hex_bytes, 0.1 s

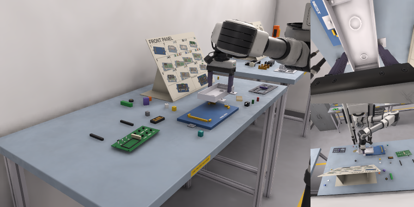R 273 341 1159, 0 100 2, -79 -1 62, 79. Base. Camera 416, 0 34 94, 100 0 0

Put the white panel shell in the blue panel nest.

9437B27FD8008008005F8800800800
